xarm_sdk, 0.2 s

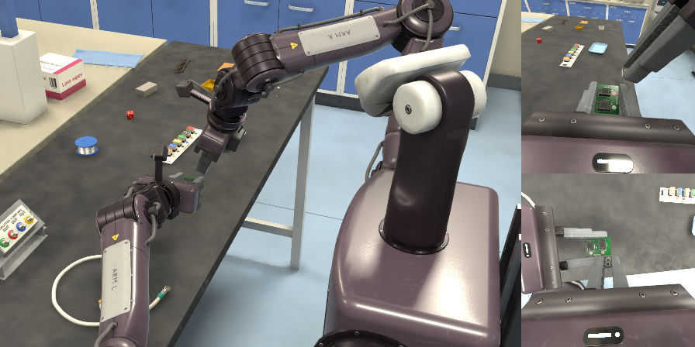R 460 -355 153, 38 -16 -91, 1 -98 18, 11. L 490 -349 109, 1 -95 -31, -100 0 -1, 34. Camera 65 620 801, 23 -81 -54, -95 -30 3
right.set_servo_cartesian([459.5, -355.4, 152.6, 168.8, -21.8, 4.8])
right.set_gripper_position(88)
left.set_servo_cartesian([489.7, -349.4, 108.8, -178.6, -72.1, -91.1])
left.set_gripper_position(260)

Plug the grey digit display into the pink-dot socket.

right.set_servo_cartesian([459.7, -356.8, 152.6, 168.8, -21.8, 4.7])
right.set_gripper_position(0)
left.set_servo_cartesian([490.0, -348.9, 108.7, -178.5, -72.2, -91.2])
left.set_gripper_position(168)
